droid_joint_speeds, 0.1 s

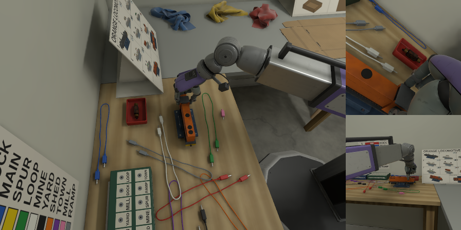R joints 29 97 139 16 -63 -27, 697 -297 65, -1 0 -100, 100 -9 -1, 8, tips 16 28 122, 17 70 123, 7 32 70, -8 29 64, -17 31 56. Torso joints 495. Base. Camera 804 128 625, -8 -55 -83, -99 14 0

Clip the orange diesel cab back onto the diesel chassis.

[0.00, -0.06, -0.005, 0.01, 0.06, -0.02, 1.00, 0.000, 0.000, 0.000, 0.000, 0.000, 0.000, 0.000, 0.000, 0.000, 0.000, 0.000, 0.000, 0.000, 0.000, 0.000, -0.001, 0.000, 0.000, 0.00]
